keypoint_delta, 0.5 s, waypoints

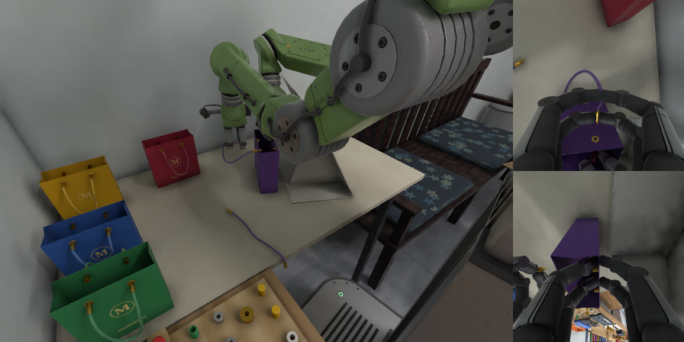R 44 368 680, 4 95 -31, 99 0 13, 0, tips 18 -6 146, 18 7 146, -18 6 146, -18 -6 146. L -73 384 666, -3 99 16, -18 -17 97, 0, tips 18 7 129, 18 -3 129, -18 -10 130, -18 8 130. Base. Camera 509, -1 59 81, 100 2 0

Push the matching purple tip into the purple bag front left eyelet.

R500501500496499500504499501t500516492i500478488m500480489r500520489 L509500500505500502502500502t500483487i500525479m500527479r500472477 B500500500
